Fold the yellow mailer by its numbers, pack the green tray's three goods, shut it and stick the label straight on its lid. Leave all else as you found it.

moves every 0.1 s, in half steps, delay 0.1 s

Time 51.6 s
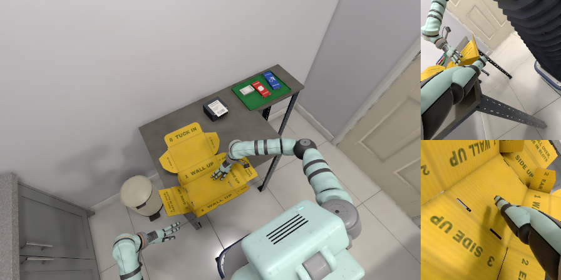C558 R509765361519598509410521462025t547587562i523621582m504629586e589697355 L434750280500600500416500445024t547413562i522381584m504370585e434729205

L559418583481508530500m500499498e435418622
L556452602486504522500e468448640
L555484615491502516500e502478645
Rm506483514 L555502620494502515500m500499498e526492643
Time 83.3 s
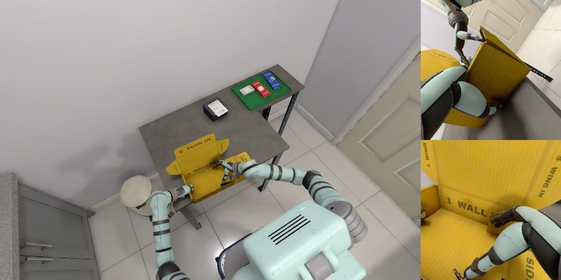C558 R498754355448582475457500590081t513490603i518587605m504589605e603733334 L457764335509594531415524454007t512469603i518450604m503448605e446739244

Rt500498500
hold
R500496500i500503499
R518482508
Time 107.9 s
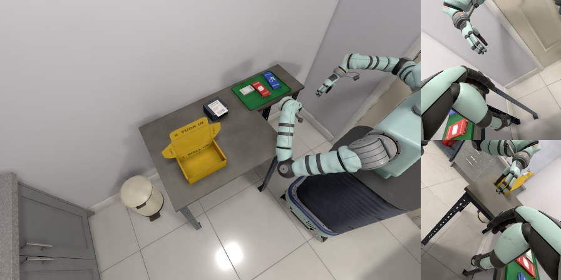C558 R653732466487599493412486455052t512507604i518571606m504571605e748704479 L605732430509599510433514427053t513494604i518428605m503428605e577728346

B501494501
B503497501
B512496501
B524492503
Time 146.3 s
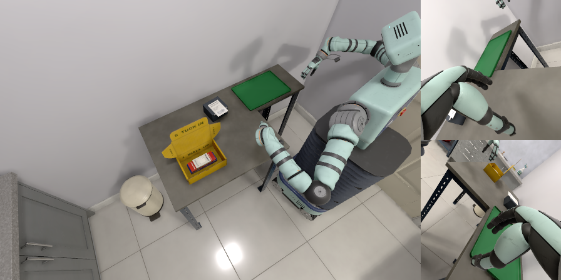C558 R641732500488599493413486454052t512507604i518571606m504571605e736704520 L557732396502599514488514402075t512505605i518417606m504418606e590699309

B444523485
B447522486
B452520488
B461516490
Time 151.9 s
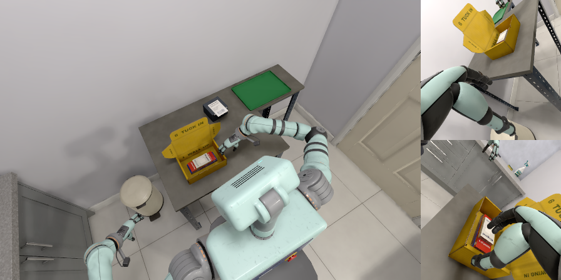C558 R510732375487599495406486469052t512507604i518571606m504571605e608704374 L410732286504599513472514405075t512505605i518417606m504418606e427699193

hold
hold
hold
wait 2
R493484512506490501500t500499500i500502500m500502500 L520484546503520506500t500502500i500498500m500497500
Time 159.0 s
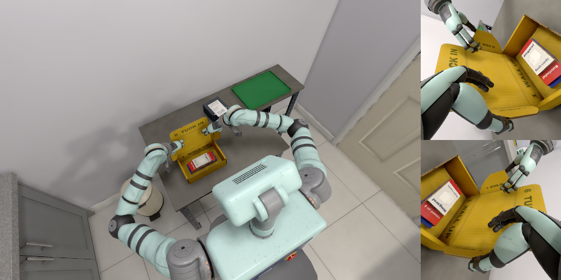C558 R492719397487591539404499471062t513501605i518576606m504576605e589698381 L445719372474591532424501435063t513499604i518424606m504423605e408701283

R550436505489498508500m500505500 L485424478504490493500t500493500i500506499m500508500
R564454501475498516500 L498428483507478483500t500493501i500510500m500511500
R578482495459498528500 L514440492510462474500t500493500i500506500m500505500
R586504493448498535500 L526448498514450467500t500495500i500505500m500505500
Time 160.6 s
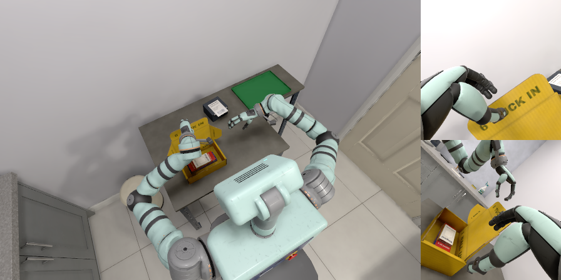C558 R522710396451587488416450480070t513498605i518581606m503581605e618705368 L467690383502586551542545422026t513481604i518442605m504442605e421698304

L499498497t500499500i500500501m500500501
Li500499500m500499500
hold
R500496496 Li500499500
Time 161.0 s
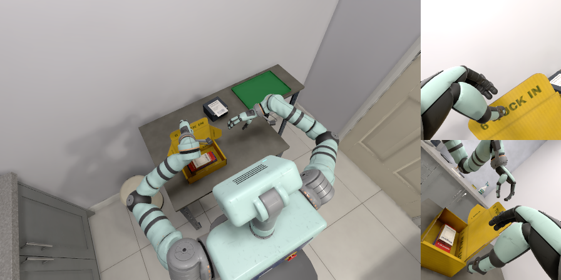C558 R522710396452587488416450480070t513498605i518581606m503581605e618705368 L467690383502586551542546422024t513479604i518442605m503442606e421698305

R498496495
hold
hold
hold
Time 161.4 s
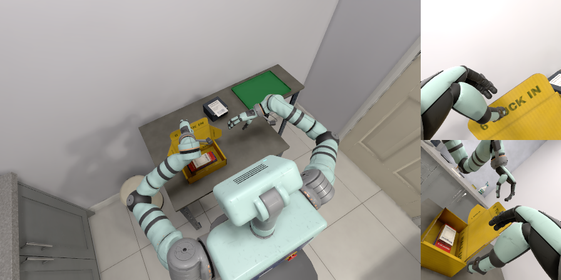C558 R522710395452587488416450480070t513498605i518581606m503581605e619705368 L467690383502586551542546422026t513480604i518441605m504441605e421698304

L490506513493500496500t500498500i500502500m500501500
L481514530484500491500t501491498i500507498m500503499
L479520534483500490500t500496500i500505500m500505500
L483524527486500492500t500497500i500504500
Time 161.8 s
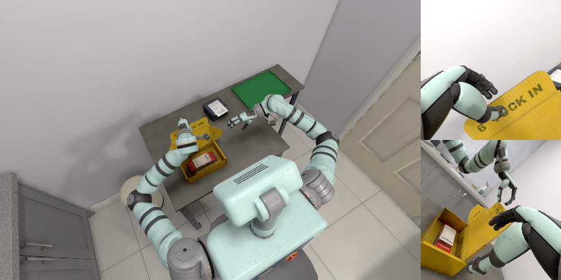C558 R522710395452587488416450480070t513498605i518581606m503581605e619705368 L465693387505590544544538418019t513476604i518445605m504443605e422697305

L489528516t499500501i500502501m500504501
L492528510498500499500t500499501i500504500m500504500
L496518503t500498500i500505500m500505500
Lt500496500i500505500m500505500
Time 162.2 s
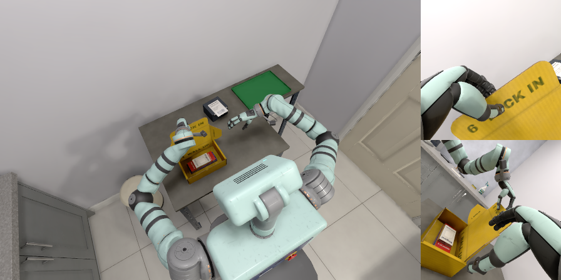C558 R522710395452587488416450480070t513498605i518581606m503581605e619705368 L463700391508592539545532416014t513474604i518449605m504448605e423699305

Lt500496500i500505500m500505500
Lt500496500i500505500m500505500
Lt500496500i500506500m500505500
Lt500496500m500505500
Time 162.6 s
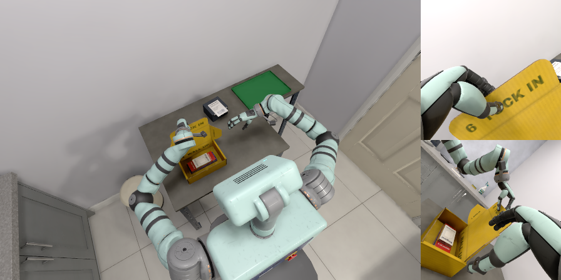C558 R522710395452587488416450480070t513498605i518581606m503581605e619705368 L463700391508592539545532417005t513471604i518454606m504453605e423699305

Lt500496500m500504500
Lt501491497i499508497m500502498
Lt502481492i498514494m500504497
Lt503474486i498518490m500507495
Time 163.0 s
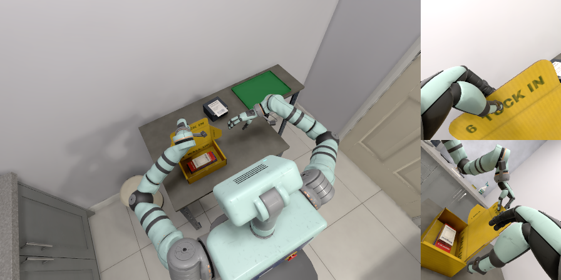C558 R522710395452587488416450480070t513498605i518581606m503581605e619705368 L463700391508592539545532417000t513469605i518457606m503457605e423699305

Lt503475487i499517491
Lt503475488i501518491m501508496
hold
hold
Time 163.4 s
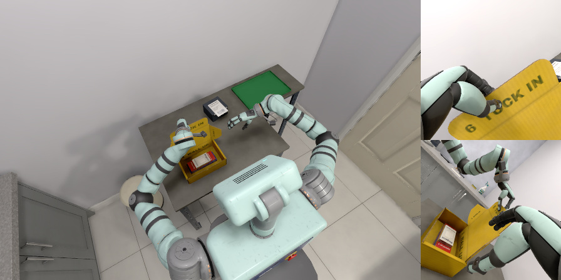C558 R522710396452587488416450480070t513498605i518581606m503581605e619705368 L463700391508592539545532416000t513467604i517457605m502457604e423700305

hold
L498496495
L497494494
hold
L498494495
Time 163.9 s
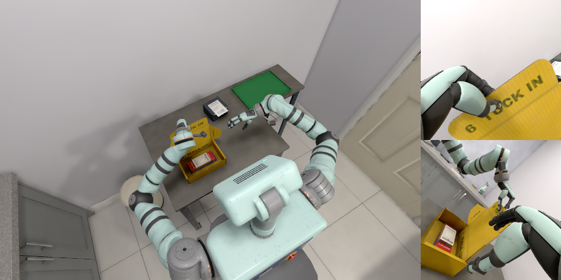C558 R522710396452587488416450480070t513498605i518581606m503581605e619705368 L462700391508592539545532417000t513467604i517457605m503458605e422699305

hold
hold
L503498490517500507500
L507500483532500516500
L508502482537500520500
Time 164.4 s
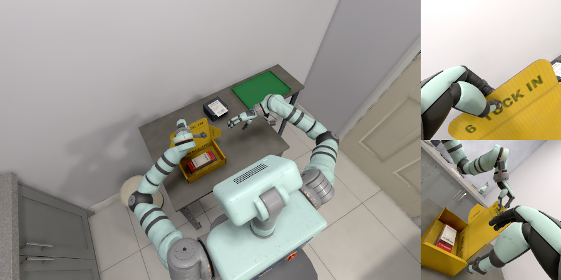C558 R522710396452587488416450480070t513498605i518581606m503581605e619705368 L463700390506590544544537418000t513467604i517457605m503458605e422701304

L508502482537500520500e490528474
L508504482538500519500
L508508482538500519500
L509510480537500520500
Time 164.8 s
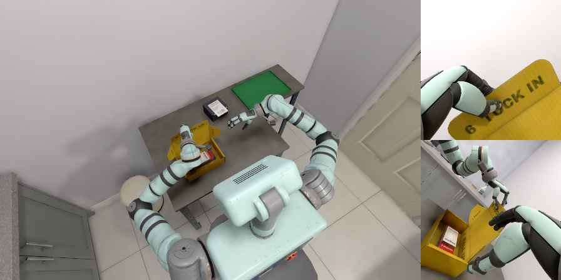C558 R522710395452587488416450480070t513498605i518581606m503581605e619705368 L464700388495577564538561430000t513468604i517457605m503458604e420708298

L509512480537500520500
L509518480539502520500e497524473
L508524482539502520500e498522476
L506530485537500520500e503524479
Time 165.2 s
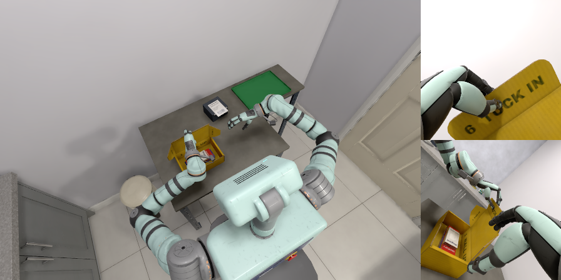C558 R522710395452587488416450480070t513498605i518581606m503581605e619705368 L466703385485555582527582450000t513468604i517457605m503458604e420715292

L504538489537500520500e507526483
L501550494538500519500e512530486
L499556497533500519500t501483492i499515493m501506497e518530492
L497538501521500512500t500494498i500505498m500503499
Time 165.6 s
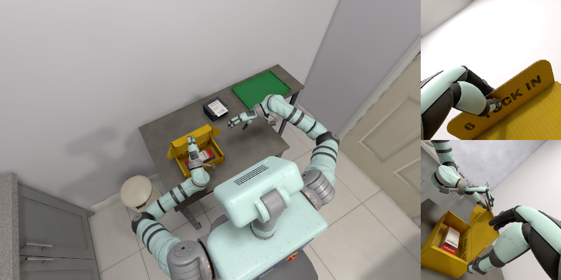C558 R522710395452587489416450480070t513498605i518581606m503581605e618705368 L467708381479527594513596476000t513466604i517456606m503456605e421720288

L497516501t500501500i499499500m500501500
Li499498500m500499500
Lt501501500i500497500m500499500
Lt501502499i500498499m500499499
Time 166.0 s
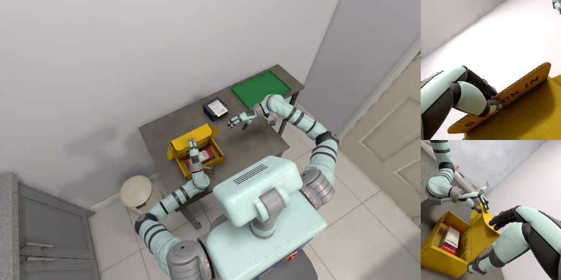C558 R522710395452587488416450480070t513498605i518581606m503581605e618705368 L467714381478512597506599489001t513468604i517455606m503454606e423723287

Lt500506500i500493499m500494499
Lt500511500i500487499m500488499
Li500486499m500486499
Li500488499m500489499
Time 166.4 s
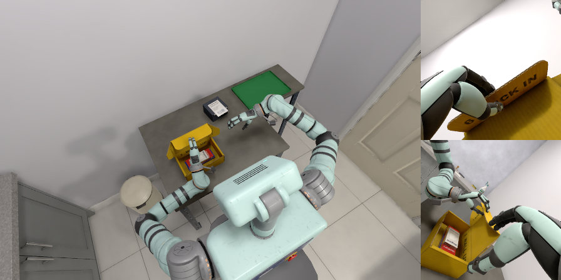C558 R522710395452587488416450480070t513498605i518581606m503581605e618705368 L468714381478513597506599488013t513473604i517447605m503447605e423723287

Lm500494499
Li500498499
Li500501500m500501500
Li500503500m500503500
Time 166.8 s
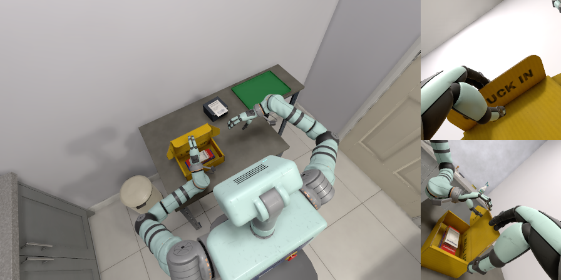C558 R522710395452587488416450480070t513498605i518581606m503581605e618705368 L467714382478513597507599488032t513479604i517434604m503435604e423723287

Li500505501m500504501
Li500506501m500505501
Li500507500m500505500
Lm500505500
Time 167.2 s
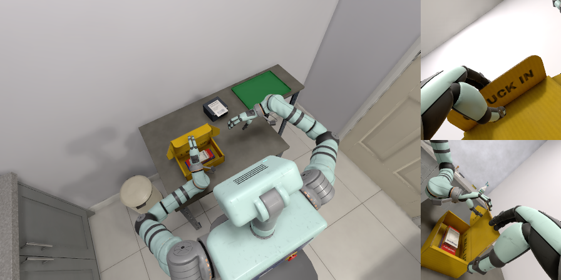C558 R522710395452587488416450480070t513498605i518581606m503581605e618705368 L467714381478513597507599488030t513480604i517437605m503437605e423723287

Li500506500m500505500
Li500505500
Li500505500m500504500
hold
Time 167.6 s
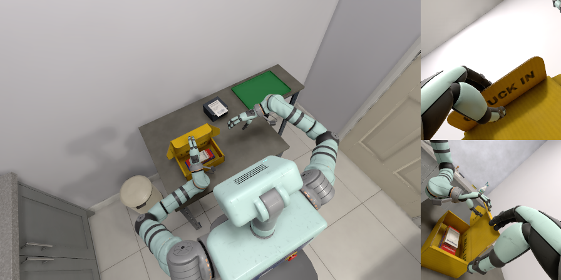C558 R522710395452587488416450480070t513498605i518581606m503581605e618705368 L467714381478513597507599488026t513480604i518441606m503441606e423723287

Li500504499m501503499
hold
L498496495495500497500t500503501i500500499m500499499
L501480473476498486500t500509500i500493499m500492499
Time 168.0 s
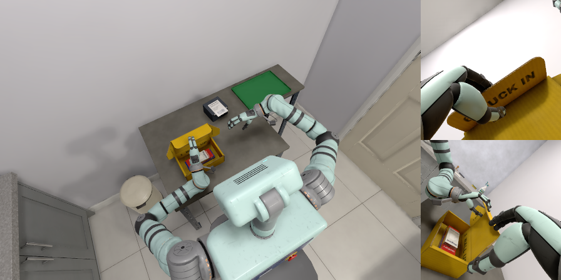C558 R522710395452587488416450480070t513498605i518581606m503581605e618705368 L467714381478513597507599488025t513480604i518442605m504442605e423723287

L503464449454498476500t500514501i500485500m500484500e479492477
L497460439441502474500t500517500i500478500m500480500e471482477
L487468440438506479500t500515500i500478499e468472480
L469480448435512489500i500490500e453446478
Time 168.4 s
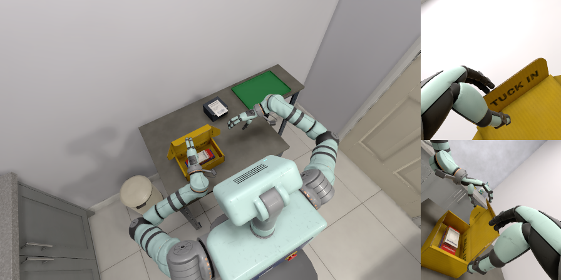C558 R522710395452587488416450480070t513498605i518581606m503581605e619705368 L467709373482544588520589459051t513492605i518428605m504428605e418721283

R496496500499500502500t500501500i500499500m500499500 L455488457433518497500i500499500e438414472
R486496508494504506500t500504500 L448492462431520500500e437390469
R475494516491508509500t500501500 L444494464433522501500
R470494520490510510500t500503500m500498500 L441496470449534501500i500501500
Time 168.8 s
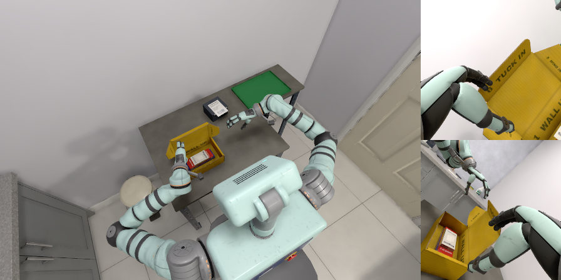C558 R520709397449585487417447483067t513500605i518580606m503580605e617706368 L457708361493585552514552416069t513502604i518419605m504420605e406704277

R470492520490508510500t500498500m500499500 L440496476470548500500
R470492517489508512500 L438496484487558499500
R470492517489510512500t500498500m500501500 L436498492497564498500e489462430
R472494521488510509500 L435498502502566497500e498490467
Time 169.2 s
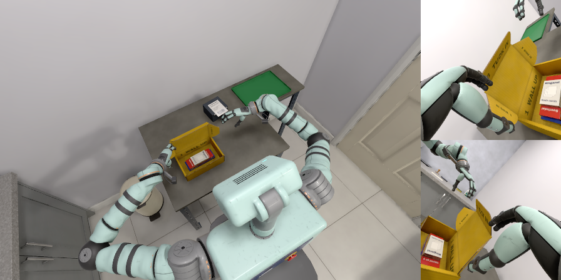C558 R514708401442580483420440492067t513499605i518580606m503579605e611709370 L446708356505594534484534407069t513502604i518420605m504420605e398685260

R472494521488508509500 L438496513505564496500
R472494521489508512500 L451494526515546481500
R472496521489510512500 L462496539525522459500
R470492520490510510500 L471498552527504447500
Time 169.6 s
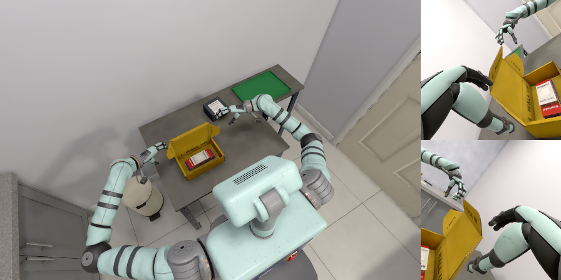C558 R506707407434572480426433504069t513499605i518580606m503580605e605712371 L433706361531589534450546426069t513502604i518420605m504420605e399689258

R471492518490510510500 L481500563526494441500
R483496511493506508500 L491500545519494458500
L500502516508496482500
hold
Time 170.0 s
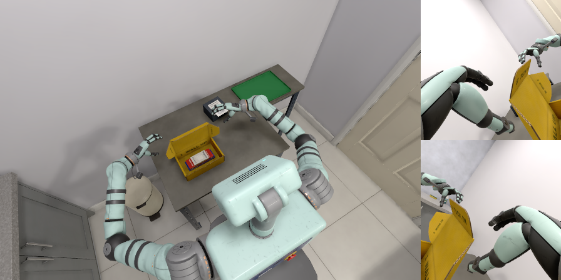C558 R500706410428567479430429513069t513499605i518580606m503580605e600715372 L429706372557567548472571435069t513502604i518420605m504420605e405707266

L506498497
R501496498
hold
hold
